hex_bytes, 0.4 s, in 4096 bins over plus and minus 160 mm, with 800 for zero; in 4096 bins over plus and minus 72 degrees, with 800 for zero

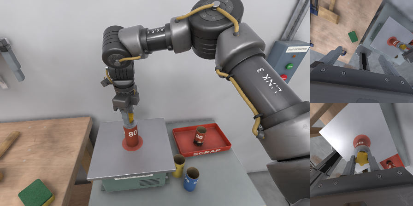R -101 401 433, 0 100 0, 24 0 97, 35. L -389 172 315, 0 100 0, 93 0 37, 110. Base. Camera 754, 0 61 79, 100 0 0

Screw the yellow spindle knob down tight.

81280780380C7FFC7AFFF800800800800800800000800800800
